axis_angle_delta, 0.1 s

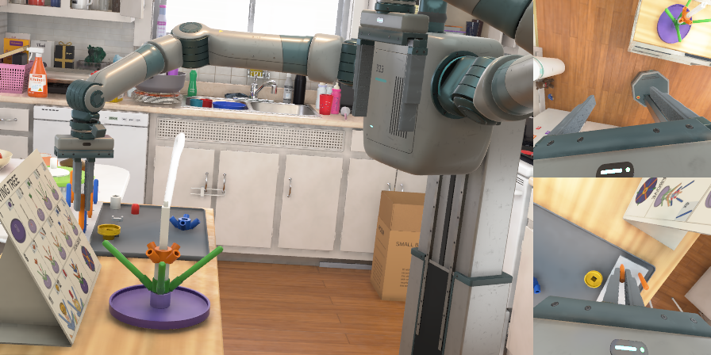R 709 -376 997, 0 0 -100, 100 0 0, 11. L 402 379 1344, 0 0 -100, 0 -100 0, 128. Camera 1136 1488 1519, -43 -88 -22, -90 42 9

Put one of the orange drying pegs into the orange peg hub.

right position: -0.5 4.0 2.5; rotation: 0.91 0.37 0.20 5.2; gripper: 0.0
left position: 0.0 0.0 0.0; rotation: -0.08 -0.98 -0.18 0.1
